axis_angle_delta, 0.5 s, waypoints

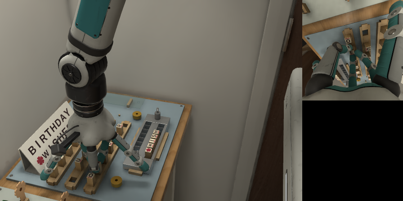R 525 -48 42, 0 0 -100, 42 -91 0, 12, tips 0 -14 146, 106 -35 135, 8 11 145, -9 12 146, -107 -35 134. Base. Camera 234 445 597, 25 -78 -57, -95 -31 0

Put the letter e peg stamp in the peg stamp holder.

position: -0.5 -0.8 4.3; rotation: -0.01 -0.01 -1.00 5.0; gripper: 0.0; thumb: 0.0 0.2 -0.1; index: -0.4 0.2 0.3; middle: -0.1 -0.1 -0.1; ring: 0.1 -0.2 -0.1; little: 0.2 0.0 0.1
base: 0.0 0.0 0.0
